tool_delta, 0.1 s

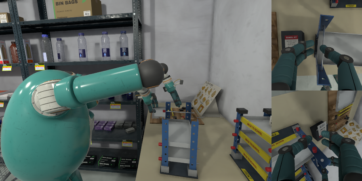R 107 309 893, 39 78 49, 21 -60 77, 21, tips 0 -20 145, 12 18 146, -12 19 146. L 249 283 878, 41 91 -9, -21 0 -98, 13, tips 0 16 145, 12 -14 147, -12 -14 147. Base. Camera 539, -1 21 98, 100 3 0

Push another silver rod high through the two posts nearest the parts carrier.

R504500499500500500499t500500500i500500500m500500500 L485501494500484500501t500499500i500500500m500500500 B500500500
